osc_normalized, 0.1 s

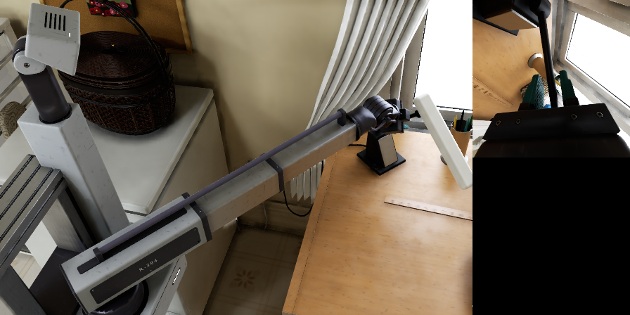R 627 772 973, 34 63 -70, -19 78 60, 30. Base. Camera 652 -482 2084, -30 64 -71, 94 31 -12

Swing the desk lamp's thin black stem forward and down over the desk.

[-0.034, -0.008, 0.000, 0.000, 0.000, 0.000, 0.16, 0.000, 0.000, 0.000]
